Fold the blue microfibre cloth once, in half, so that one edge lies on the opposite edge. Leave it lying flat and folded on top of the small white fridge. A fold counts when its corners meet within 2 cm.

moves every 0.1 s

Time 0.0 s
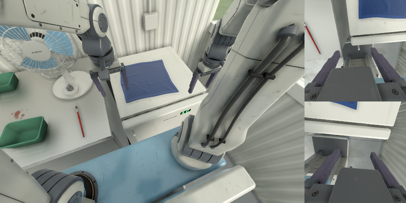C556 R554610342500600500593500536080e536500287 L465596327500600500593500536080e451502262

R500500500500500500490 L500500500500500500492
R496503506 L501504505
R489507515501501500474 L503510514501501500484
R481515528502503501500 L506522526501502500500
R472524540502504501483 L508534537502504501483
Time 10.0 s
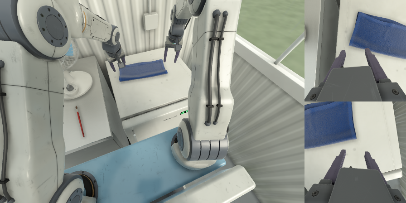C556 R527616399496599514600504494049e531518328 L455617386490593537585488552050e453522300

R506496485
L501499493
hold
R500500499
hold
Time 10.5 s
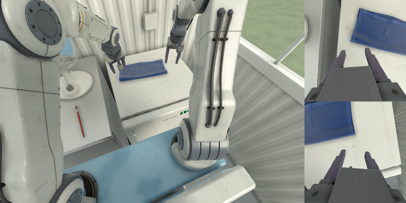C556 R528616397497599514600504494049e532515325 L456616383490593536585489552050e453520297

hold
hold
hold
hold
hold
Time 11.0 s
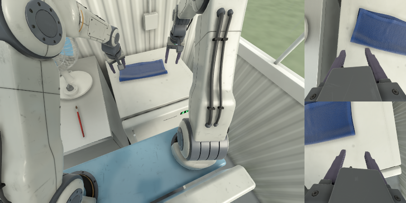C556 R528616397497599514600504494049e532516325 L456616383490593536585489552050e453520297

done
